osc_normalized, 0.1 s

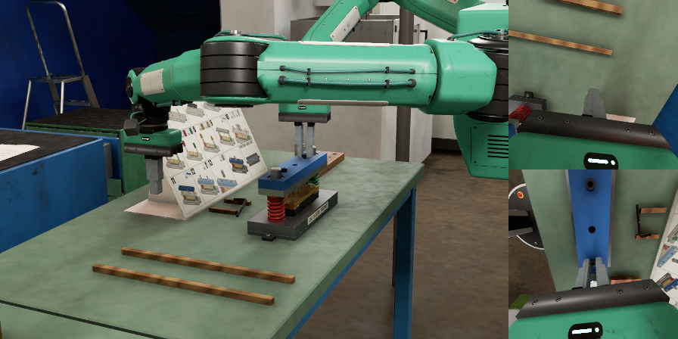R 512 -61 140, 0 0 -100, 99 14 0, 11. L 715 250 121, 0 0 -100, 100 0 0, 0. Base. Camera -46 1349 513, 42 -87 -26, -90 -43 -3

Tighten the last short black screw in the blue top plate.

[0.000, 0.000, 0.000, 0.001, -0.001, -0.005, 1.00, 0.000, 0.000, 0.000, 0.000, 0.000, 0.000, 1.00, 0.000, 0.000, 0.000]
